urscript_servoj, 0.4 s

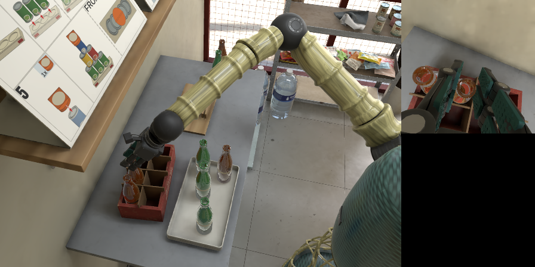R joints 124 19 62 92 -91 -55 65, 884 59 212, 57 12 -81, 19 -98 -1, 27. Torso joints 527. Camera 468 631 1167, 19 -60 -77, -95 -30 0
servoj([2.1622, 0.3366, 1.0828, 1.6124, -1.5832, -0.9645, 1.1280])
rq_move(194)
set_torso([0.527])

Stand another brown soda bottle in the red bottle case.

servoj([2.1612, 0.3344, 1.0778, 1.6130, -1.5835, -0.9594, 1.1312])
rq_move(159)
